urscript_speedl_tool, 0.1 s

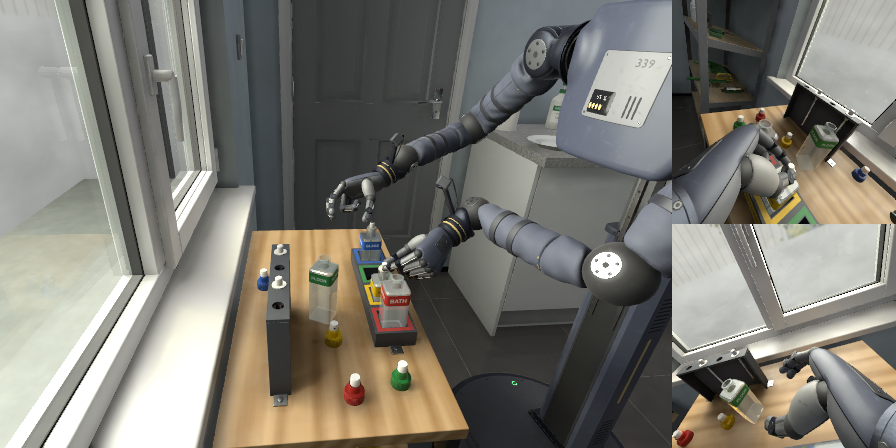R 44 379 828, -20 57 -80, -97 0 24, 63, tips 15 8 125, 24 86 126, 7 86 126, -10 40 66, -22 39 60. L 130 439 708, -80 57 19, 24 0 97, 0, tips 17 -37 124, 16 -59 125, 7 -45 63, -10 -43 56, -22 -42 51. Camera 556, 2 44 90, 100 -3 0

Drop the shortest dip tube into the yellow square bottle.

speedl(in_tool([0.000, 0.000, 0.000, 0.00, 0.00, 0.00]), a=5) # right
rq_move(57) # right
set_thumb([0.000, 0.000, 0.000]) # right
set_index([0.000, 0.000, 0.000]) # right
set_middle([0.000, 0.000, 0.000]) # right
set_ring([0.000, 0.000, 0.000]) # right
set_little([0.000, 0.000, 0.000]) # right
speedl(in_tool([-0.002, -0.003, -0.002, -0.02, 0.03, 0.05]), a=5) # left
rq_move(254) # left
set_thumb([-0.001, 0.031, 0.010]) # left
set_index([-0.001, -0.035, 0.010]) # left
set_middle([0.000, 0.000, 0.000]) # left
set_ring([0.000, 0.000, 0.000]) # left
set_little([0.000, 0.000, 0.000]) # left
